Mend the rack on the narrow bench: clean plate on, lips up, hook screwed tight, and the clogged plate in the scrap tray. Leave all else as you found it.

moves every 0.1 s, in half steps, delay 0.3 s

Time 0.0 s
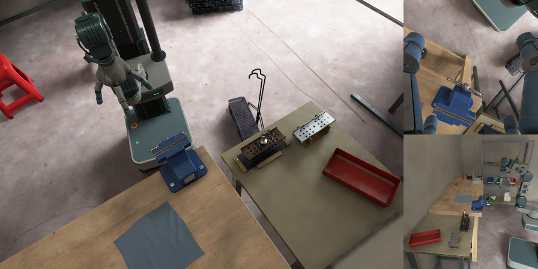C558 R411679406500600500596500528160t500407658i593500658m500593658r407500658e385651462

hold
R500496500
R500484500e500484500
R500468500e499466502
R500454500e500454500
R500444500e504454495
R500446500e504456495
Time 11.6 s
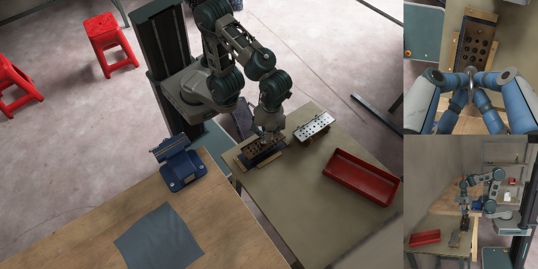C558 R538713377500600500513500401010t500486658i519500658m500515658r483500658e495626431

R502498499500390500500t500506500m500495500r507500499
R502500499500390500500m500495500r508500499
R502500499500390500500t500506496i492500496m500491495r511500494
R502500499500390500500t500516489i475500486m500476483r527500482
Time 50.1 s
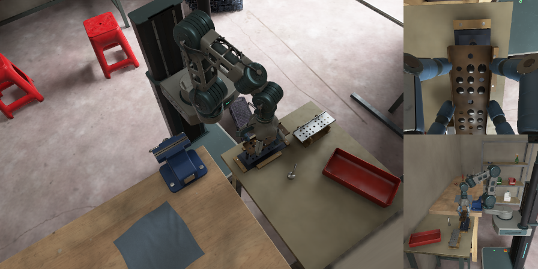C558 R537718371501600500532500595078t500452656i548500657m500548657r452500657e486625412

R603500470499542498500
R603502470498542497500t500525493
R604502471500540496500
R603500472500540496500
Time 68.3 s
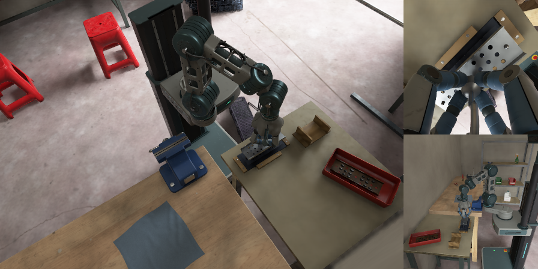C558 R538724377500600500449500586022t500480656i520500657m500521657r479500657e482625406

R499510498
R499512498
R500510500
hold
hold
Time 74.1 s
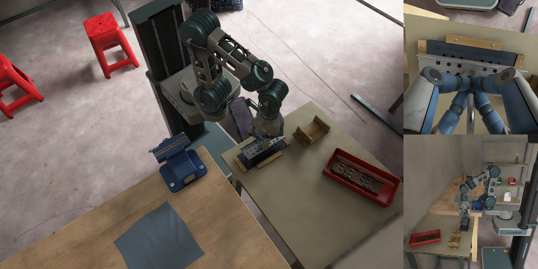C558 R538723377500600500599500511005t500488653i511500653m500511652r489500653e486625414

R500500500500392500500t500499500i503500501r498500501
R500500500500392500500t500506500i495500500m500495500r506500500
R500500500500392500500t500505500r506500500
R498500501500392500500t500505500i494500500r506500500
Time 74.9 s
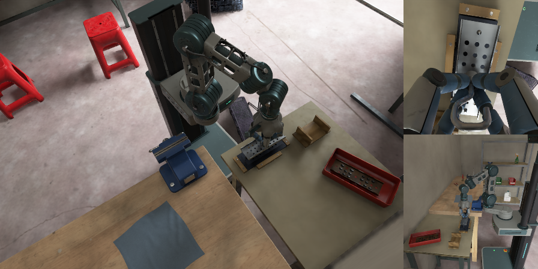C558 R538723376500600500490500599010t500486658i515500658m500515658r486500658e482625407

R500500500500434500500t500502499i497500499m500498499r503500499
Rt500507495i488500493m500488493r512500493
Rt500513491i479500486m500479486r521500486
Rt500515490i476500484m500477485r524500484
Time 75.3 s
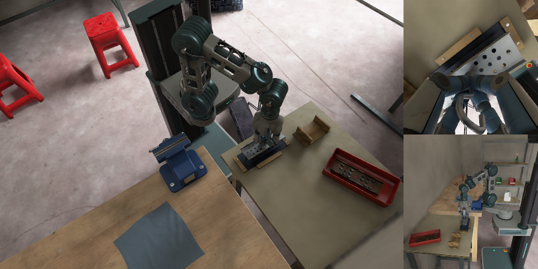C558 R539722376500600500430500572004t500490659i512500659m500513659r489500659e481625406

Rt500513493i479500487m500480488r520500487
R497500499500524500500t500517489i473500481m500474482r527500481
R497500499500566500500t500520488i469500478m500470479r531500478
R498500501500600500500t500521486i467500475m500468476r533500475
R500500500500612500500t500524484i464500471m500464472r536500471
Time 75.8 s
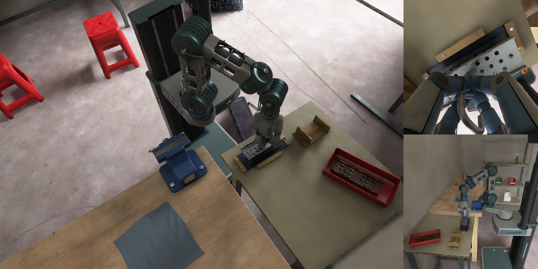C558 R538723377500600500430500572001t500491657i510500658m500511657r490500658e481625406

R500500500500612500500t500526481i461500467m500461468r539500467
R500500500498612501500t500527480i459500465m500460466r541500465
R500500500498612501500m500460465
R501500502500612500500
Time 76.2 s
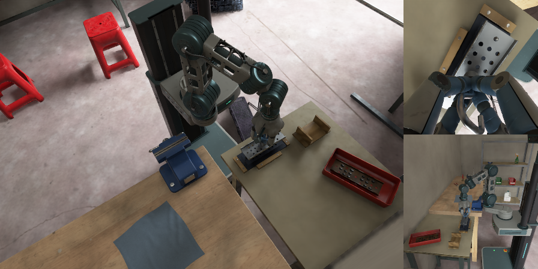C558 R538723376500600501493499600000t500491657i510500657m500511657r490500657e482625408

R501500502500612500500
R501500502498612501500
R503500501498612501500
R503500501500612500500
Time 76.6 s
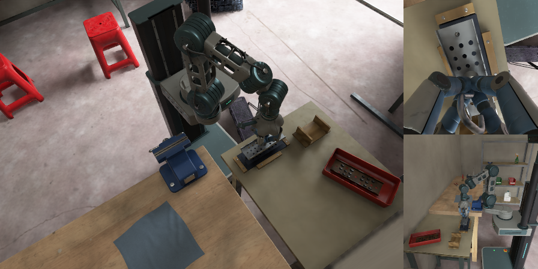C558 R538723376500600501567499574000t500491657i510500657m500510657r491500657e483625411

R502500499500612500500
R502500499500612500500
R503500498498612501500
R503500498500612500500
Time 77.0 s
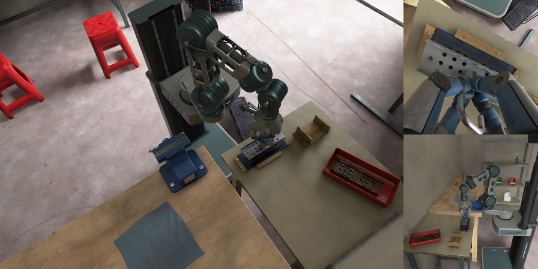C558 R538723377500600500600500502000t500491657i510500657m500510657r491500657e486625414

R503500498500612500500
R503500498500612500500
R503500498500612500500
R502500496500612500500
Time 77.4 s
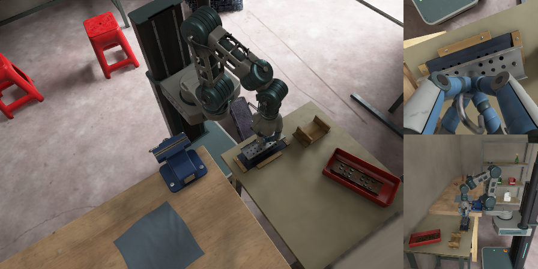C558 R538723377500600500571500429000t500491657i510500657m500510657r491500657e489626419

R502500496500612500500
R502500496500612500500
R501500497500612500500
R501502497500612500500
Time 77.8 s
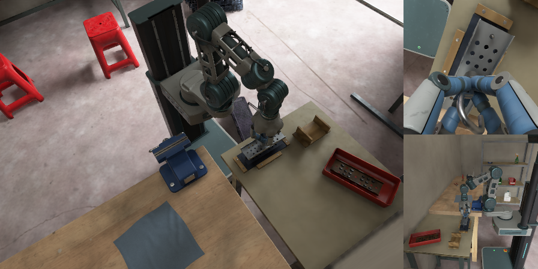C558 R538723377500600500498500400000t500491657i510500657m500510657r491500657e493626423

R500500496500612500500
R500500496500612500500
R500500496500612500500
R499500498500612500500e518500510
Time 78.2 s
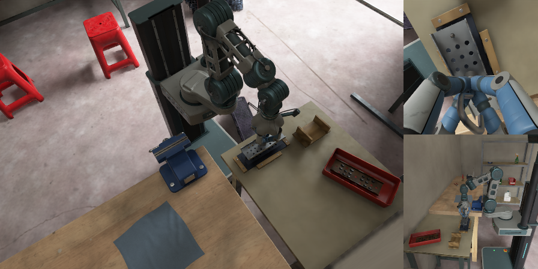C558 R538723377500600500426500432000t500491657i510500657m500510657r491500657e498626428

R499500498500588500500t500514492i477500485m500477485r523500485
Rt500499500i499500500m500499500r499500500
R499500498500508500500t500498500i502500500m500502500r498500500
R499500498500496500500t500496500i504500500m500504500r496500500
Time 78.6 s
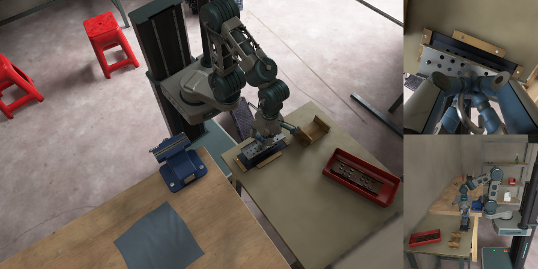C558 R539723377500600500400500505000t500491657i510500657m500510657r491500657e502625430

R499500498500470500500t500491499i509500499m500509499r491500499
R500500500500430500500t500490500i509500499m500509499r491500499
R498500501500400500500t500494500i506500500m500505500
R498500501500390500500r498500500
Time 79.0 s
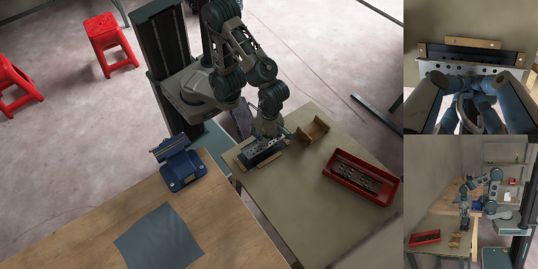C558 R538723376500600500401500512007t500488657i513500658m500514657r487500658e502625430

R500500500500388500500
R502500499502388499500
R500500500502388499500
R499500498500390500500
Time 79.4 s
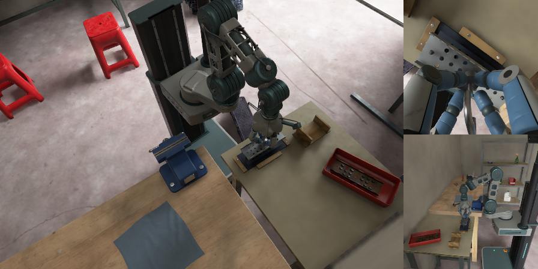C558 R538723377500600500416500445021t500480657i520500657m500520657r479500657e498626427

R500500500500390500500
R500500500500390500500
R500500500500388500500
R499500498500388500500
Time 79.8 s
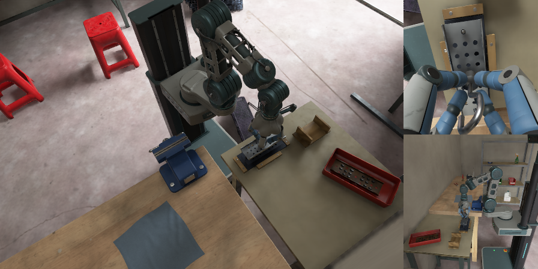C558 R538723376500600500482500402021t500480657i520500658m500520657r480500657e493626423

R500500500500390500500
R500500500501390502500
R500500500501388502500
R500500500502388499500
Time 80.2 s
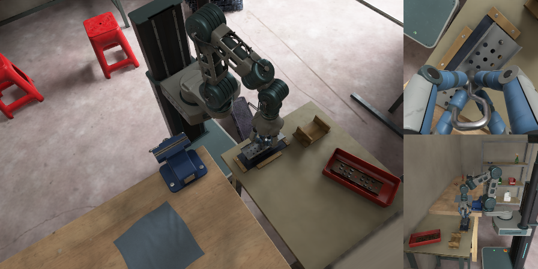C558 R538723376500600499559500419021t500480657i520500658m500520657r480500657e489626419

R500500500502390499500
R499500498500390500500
R500500500500390500500
R500500500500390500500
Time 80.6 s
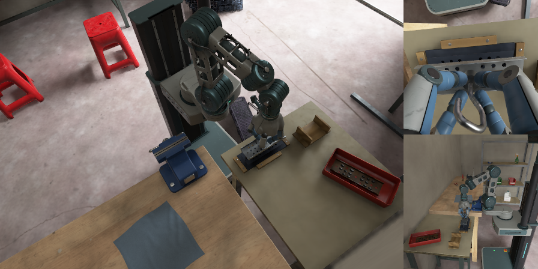C558 R538723377500600500599500486021t500480657i520500658m500520657r480500657e486625414

R500500500500388500500
R500500500500388500500
R500500500500390500500t500504501i495500500m500495500r505500500
R498500501500390500500
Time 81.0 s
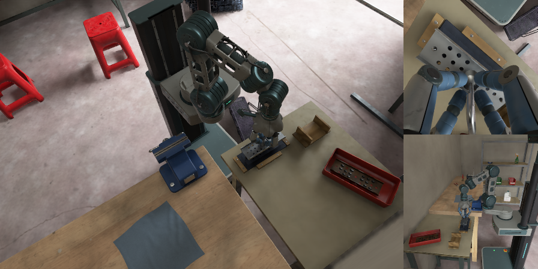C558 R538723376500600500579500561021t500480657i520500658m500520657r480500657e484625410

R500500500500388500500t500504500i495500500m500495500
R500498500500388500500t500506500i495500500m500495500r505500500
R500500500502388499500t500506500i495500500m500495500r505500500
R499500498502390499500t500505500i495500500m500495500r505500500
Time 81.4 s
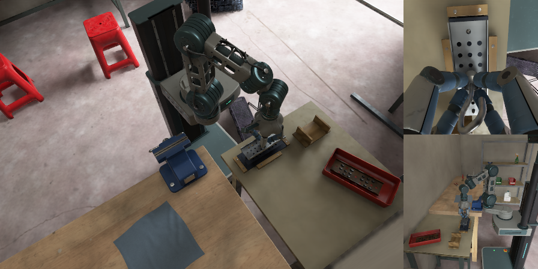C558 R538723377500600500510500599014t500483658i517500658m500516657r484500657e482625408

R499500498499414498500t500506500i494500500m500495500r505500500
R500500500499456498500i494500500m500499500r501500500
R500500500500488500500t500506496i491500495m500491495r509500495
Rt500517489i475500483m500474483r525500484
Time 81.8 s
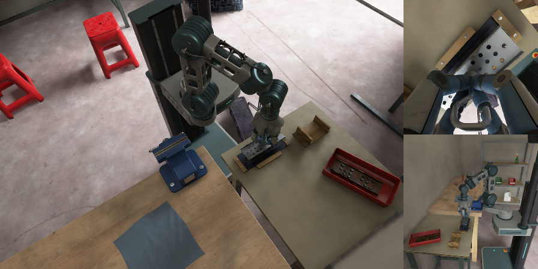C558 R538723376500600500436500577005t500489658i512500658m500513658r488500658e481625405

Rt500526480i462500468m500461469r539500469
R500500500500508500500t500522485i468500475m500466475r534500475
R500500500500546500500t500520486i471500478m500469477r531500477
R500500500499586498500t500520487
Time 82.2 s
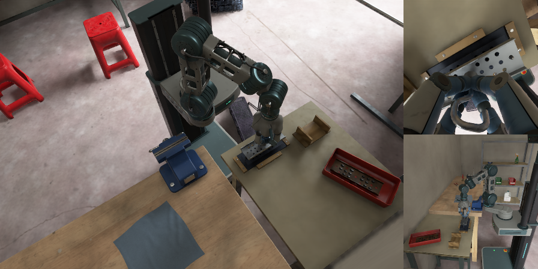C558 R538723376500600500428500570001t500491657i509500658m500511658r489500658e481625405

R500500500499608498500t500521485i469500476m500467475r533500475
R501500502500612500500t500524483i466500472m500464471r537500471
R501500502498612501500t500526481i463500468m500461467r540500466
R503500501498612501500t500527480i461500466m500459465r541500464
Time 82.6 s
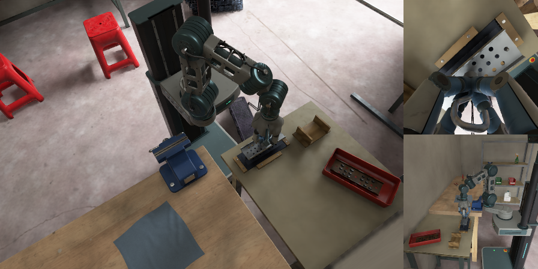C558 R538723376500600500462500592001t500491657i509500657m500511657r489500657e481625407

R503500501498612501500
R503500501500612500500
R502500499498612501500
R502500499498612501500
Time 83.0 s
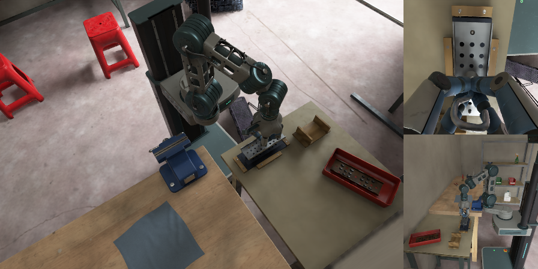C558 R538723377500600500541500591000t500491657i509500657m500510657r489500657e483625409

R503500498498612501500
R503500498500614500500
R503500498500614500500
R503500498498612501500
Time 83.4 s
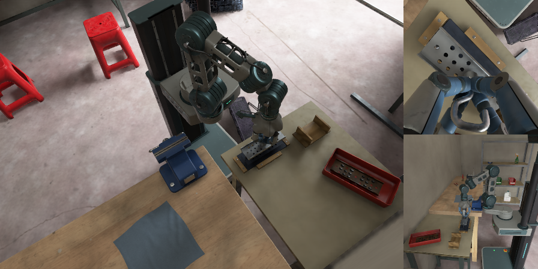C558 R538723377500600500594500534000t500491657i509500657m500510657r490500657e485625413

R502500496498612501500
R502500496500612500500
R502500496500612500500
R501500497501614502500
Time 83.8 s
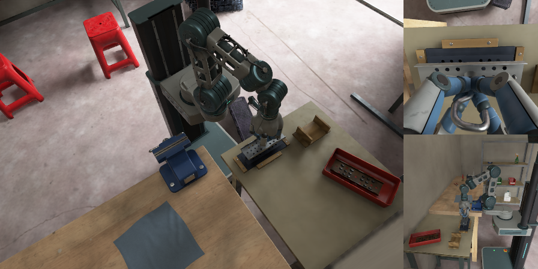C558 R538723377500600500589500455000t500491657i509500657m500510657r489500657e487626417

R501500497501614502500
R500500496500612500500m499460465
R500500496500612500500m499460465
R500500496500614500500m499460465
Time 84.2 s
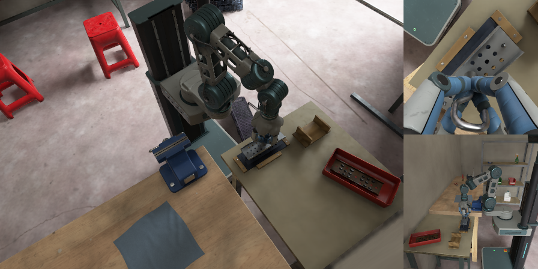C558 R538723377500600500528500404000t500491657i509500657m500510657r489500657e492626421

R498500497500614500500m499460466
R499500498500612500500m499460466
R499500498500612500500t499527480m499460466
R499500498500612500500t499527480m499460466
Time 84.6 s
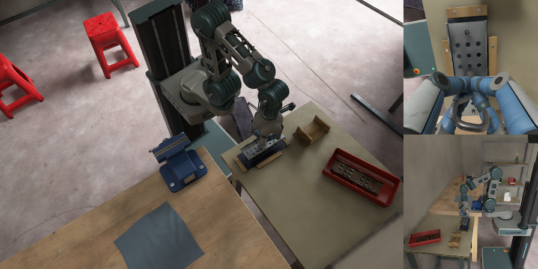C558 R539723377500600500450500413000t500491657i509500657m500510657r489500657e496626426

R499500498500612500500t499527480m498460466
R497500499500606500500t500521486i469500476m499468476r533500475
R497500499500566500500t500507496i489500493m499488493r512500493
R498500501499522498500t500499500i501500500m500501500r499500500
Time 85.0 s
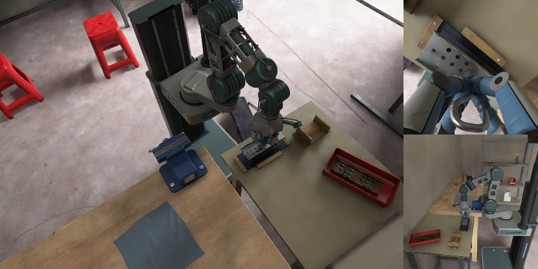C558 R539723377500600500403500477000t500491657i509500657m500510657r489500657e502625429

R498500501499498498500t500497500i503500500m500503500r497500500
R500500500500486500500t500495500i505500500m500505500r495500500e490502495
R500500500500452500500t500491499i510500499m500509499r491500499
R499500498500414500500t500491500i510500500m500508500r493500500
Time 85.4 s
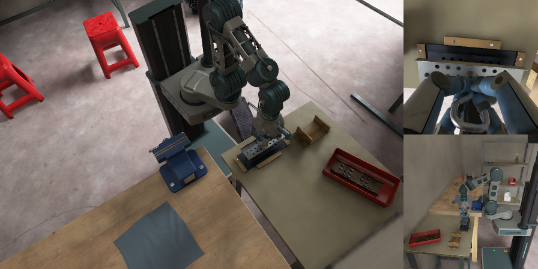C558 R538723376500600500401500515004t500489657i510500658m500512658r488500658e503625431

R500500500500392500500t500495500i506500500m500505500r496500500
R500500500500388500500
R500500500502388499500
R500500500502388499500m500499500
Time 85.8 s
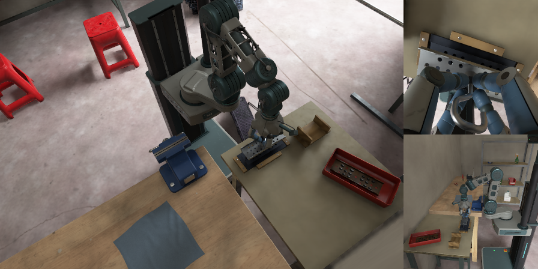C558 R538723376500600500404500473021t500480657i520500657m500520657r480500657e499626428

R500500500500390500500
R499500498500390500500
R499500498500388500500
R500500500500388500500
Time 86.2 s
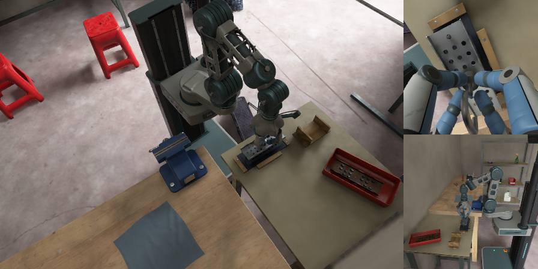C558 R538723377500600500454500411021t500480657i520500657m500520657r480500657e495626424

R500500500500390500500
R500500500501390502500
R500500500501390502500
R500500500500388500500
